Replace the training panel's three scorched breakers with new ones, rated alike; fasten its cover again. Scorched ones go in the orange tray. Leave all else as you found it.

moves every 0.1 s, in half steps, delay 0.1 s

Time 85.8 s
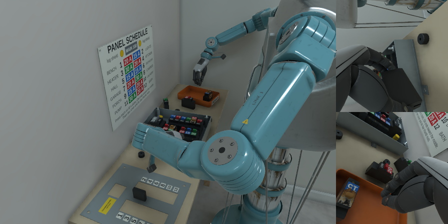C530 R542630552500600500424500435000t516543624i524552625m506550625e621550562 L496635417474573564408501462069t515496625i524412625m506412625e531576333

Rm500499500 L500566500
L500546500
L502530499
L501522497e498504507
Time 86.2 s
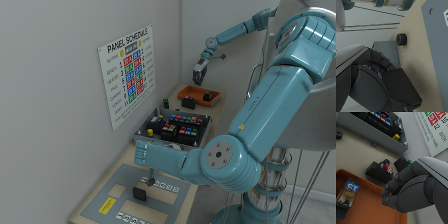C530 R542631552500600500424500435000t516543624i524552625m506550625e621550562 L496648417474573564407500462069t515496625i524412625m506412625e532581337

Le495500504
L498502501
hold
Rt500503499
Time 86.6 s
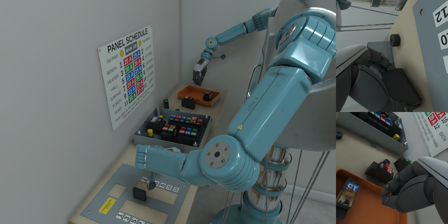C530 R542631552500600500424500435000t516543624i524552625m506550625e621550562 L496650417474573563407500462069t515496625i524412625m506412625e531581338

R499500496t500502499i500499499 Lt501471498i499514500m500515498
R496498482501498497500t500493501i501507501m501508501 L500502500t500492500i500504500m500504500
R492498467501494497500t500478501i501521501m501519501 Lt500501500i500499500m500499500
R489496447501490497500t500470501i501522501m501530501 Lt500501500i500499500m500499500
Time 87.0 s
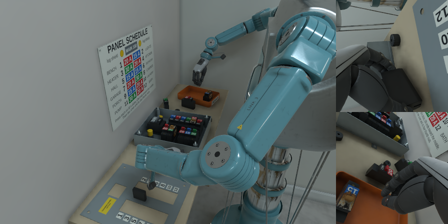C530 R541630549501600500425501434009t516536625i525560626m506559626e620550562 L496650417474573563407500462071t515498624i524411625m506412625e531581338

R486496428503488497500t499476500i499521499m500523499 L499500498t500501500i500498500m500498500
R483494415505486496500 Lt500501500i500498500m500498500
R481494409505484496500 L500494500t500505500i500493500m500493500
R482494406503484497500 L500480500t500508500i500491500m500490500
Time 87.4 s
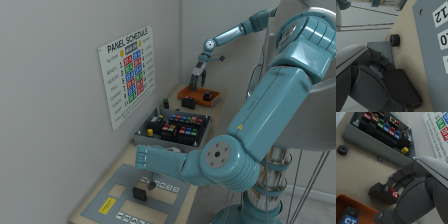C530 R538629532503600504432505426054t515513625i524581625m506581625e615552561 L496649417474573563407500462078t515501624i524407625m506408625e531581338

R482494406503484497500i500501500e453510494 L500464500t500505500m500492500
R484494406505484496500 L499458503492500496500
R482494404505482496500 L499458503482500492500m500499500
R482496404505482496500 L498466505474502488500
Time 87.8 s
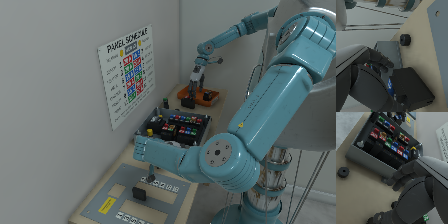C530 R534628512505600508442509419055t515512625i524582625m506582625e604555559 L496642417476577559407500462091t515506625i524400625m507400625e529577335

R482494404505484496500 L498476505470502488500
R482494404505484496500 L498484507470500488500
R482494404503484497500 L498486505467500487500
R482494406504484499500e425514459 L498488505467500487500
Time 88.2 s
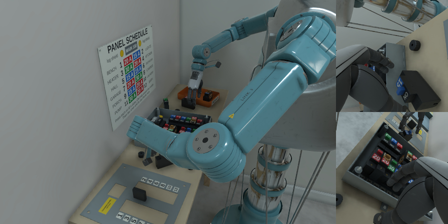C530 R530627491507599512453514413055t515512625i524582625m506582625e589560553 L496638417484590540407500463091t515506624i524400625m507400625e522573340

R483496408506484498500e426510455 L496488506467500487500
R483500413506484498500e428512450 L498490507469500486500
R485508420504486499500 L498492507470500488500
R488522440502490499500 L498494505468500488500
